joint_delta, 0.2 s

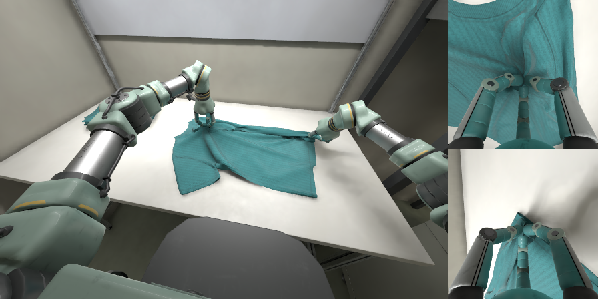R joints 77 39 -73 71 -143 76 24, 733 -309 42, 58 0 -82, -80 20 -56, 2, tips 0 -10 143, 8 3 143, -8 4 143. L joints 91 22 -85 53 -131 106 0, 682 210 74, 14 1 -99, 99 4 14, 2, tips 0 10 143, 8 -4 143, -7 -4 142. Torso joints 253. Base. Camera 108 15 492, 70 14 -70, 19 -98 0

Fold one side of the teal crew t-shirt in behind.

R500500500500500500500522t500523485i471485475m529484475 L504505506500500489494520t500478485i472516475m528516476 B500500500
